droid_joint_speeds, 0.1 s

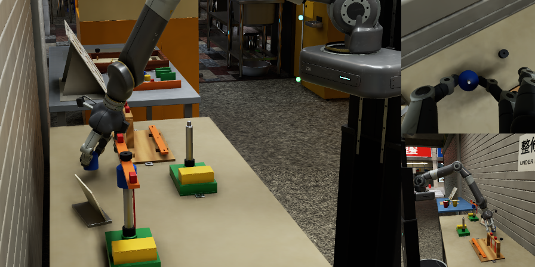R joints 40 65 -7 86 30 5 69, 553 -512 67, 27 -33 -90, -79 -62 0, 36, tips 0 -31 175, 30 112 167, 0 29 178, -30 112 167. Torso joints 883. Base. Camera 1268 1161 714, -52 -80 -31, -84 55 -1

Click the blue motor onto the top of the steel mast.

[0.18, -0.54, 0.22, 0.78, 0.03, -0.33, -0.06, 0.86, 0.000, 0.000, 0.000, 0.000, -0.020, 0.016, 0.000, 0.000, 0.000, 0.000, -0.021, 0.016, -0.001, 0.000, 0.000, 0.00]
